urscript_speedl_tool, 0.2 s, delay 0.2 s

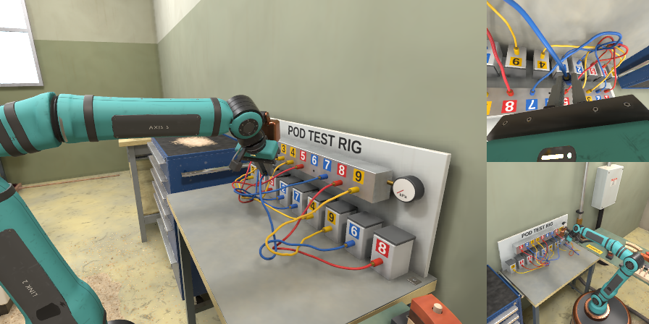R 63 255 771, 30 79 53, -87 0 50, 14. Camera 479, -1 28 96, 100 2 0

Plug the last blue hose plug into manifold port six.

speedl(in_tool([-0.078, -0.033, 0.099, 0.41, -0.03, 0.56]), a=5)
rq_move(254)
